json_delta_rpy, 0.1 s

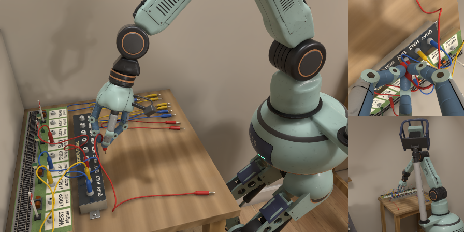R 535 81 116, 37 17 -91, 84 36 41, 6, tips 0 -9 145, 11 5 146, -10 5 146. Base. Camera 557 744 612, -24 -80 -55, -96 29 0

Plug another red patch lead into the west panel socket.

{"arm": {"position": {"x": 16.5, "y": -6.2, "z": -1.0}, "rotation": {"roll": 0.3, "pitch": -0.5, "yaw": 0.1}, "grip": 0.00}}
